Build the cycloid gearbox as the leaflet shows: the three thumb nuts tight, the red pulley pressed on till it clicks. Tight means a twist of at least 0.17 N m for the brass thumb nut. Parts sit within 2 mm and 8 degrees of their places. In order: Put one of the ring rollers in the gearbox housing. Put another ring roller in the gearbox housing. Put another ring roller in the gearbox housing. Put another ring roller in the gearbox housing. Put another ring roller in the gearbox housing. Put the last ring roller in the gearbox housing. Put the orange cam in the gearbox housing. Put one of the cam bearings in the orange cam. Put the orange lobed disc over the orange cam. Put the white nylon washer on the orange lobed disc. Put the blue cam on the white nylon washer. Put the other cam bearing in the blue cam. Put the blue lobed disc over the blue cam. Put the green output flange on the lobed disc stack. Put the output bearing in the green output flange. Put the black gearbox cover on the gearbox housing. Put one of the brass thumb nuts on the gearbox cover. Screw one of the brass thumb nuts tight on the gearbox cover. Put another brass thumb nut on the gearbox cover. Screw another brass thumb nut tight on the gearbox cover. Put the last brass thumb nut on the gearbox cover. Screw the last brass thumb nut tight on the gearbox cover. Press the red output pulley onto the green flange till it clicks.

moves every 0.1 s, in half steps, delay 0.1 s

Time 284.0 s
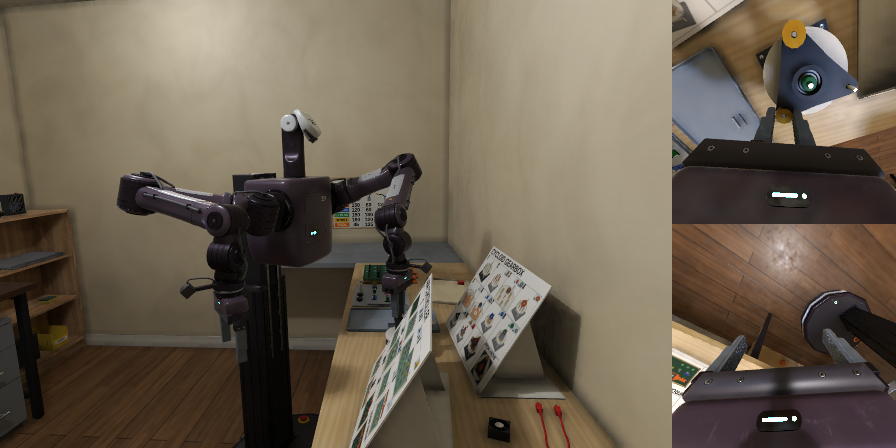C509 R439601463500600500449500586110e378513499 L543612535500600500434501425025e559505598

L500498503500612500500
L500498503500612500500
L500498503500612500500e472468485
L501498504500612500500
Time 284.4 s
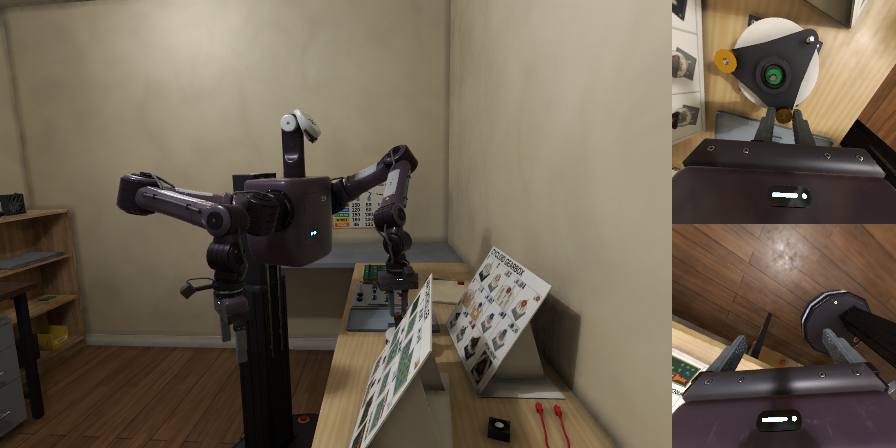C509 R439601463500600500449500586110e378513499 L542612535500600500400500500025e554498595

L501498504499612498500
L501498502499612498500
L501498502500612500500e478482486
L501498502500612500500e490492493
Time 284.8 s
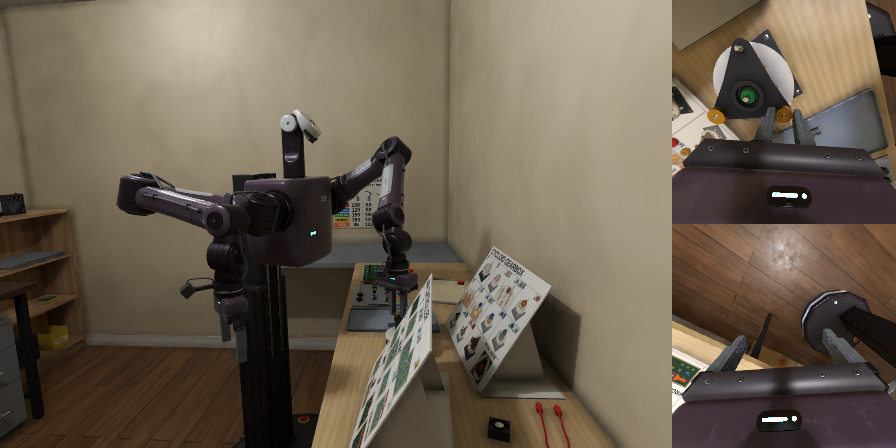C509 R439601463500600500449500586110e378513499 L543612535500600500434500575025e548491593

L500498503499588498500e502502499
L500498503500542500500
hold
hold
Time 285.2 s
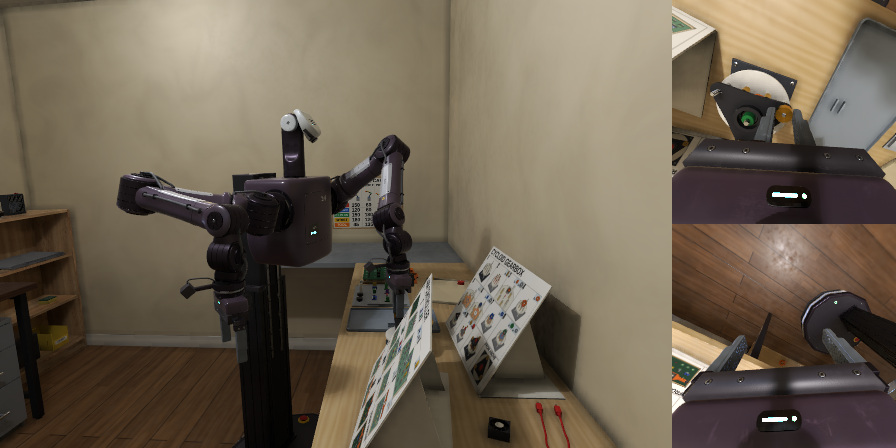C509 R439601463500600500449500586110e378513499 L543612535500600500488500599024e548491592

L498498501499500498515
L498498501499500498507
hold
hold
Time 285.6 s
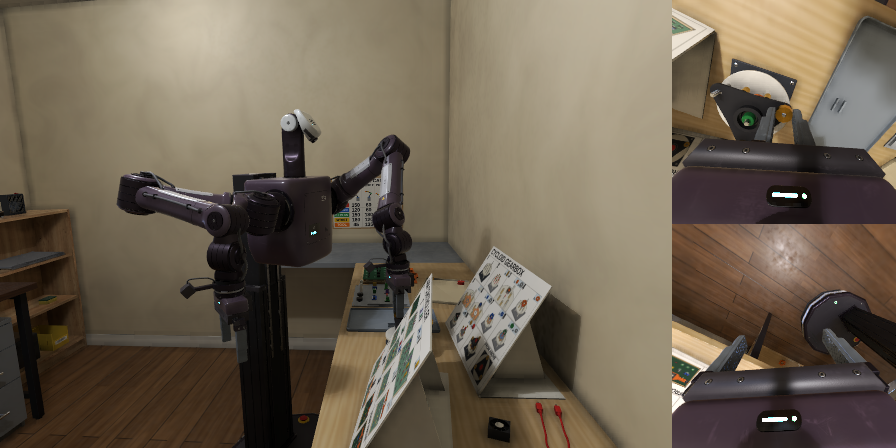C509 R439601463500600500449500586110e378513499 L543612535501600500489500599024e547491592

hold
L500500503
L500500503500492500500
L500500503500452500500
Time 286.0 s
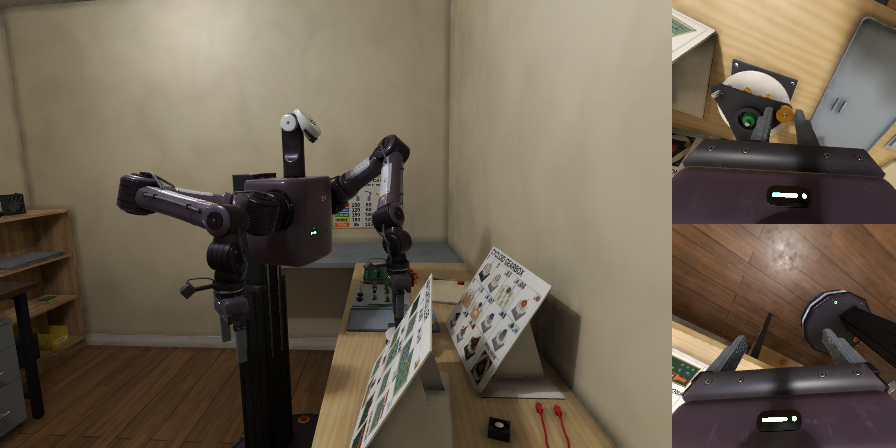C509 R439601463500600500449500586110e378513499 L543612535501600500489500599031e547491592

L500500503500410500500
L501500504500390500500
L500500503498386501500
L500500503498386501500
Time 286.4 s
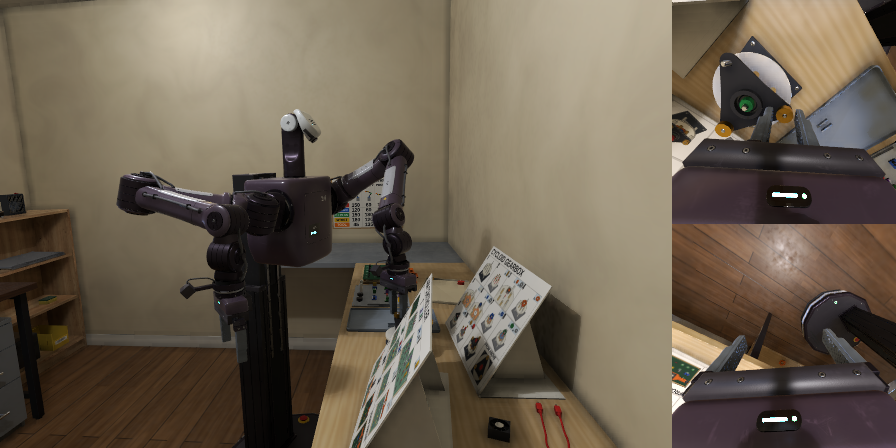C509 R439601463500600500449500586110e378513499 L543612535501600500437500577031e552495594

L500500503500386500500
L500500503500386500500
L498500501500386500500e515530504
L500500503500388500500
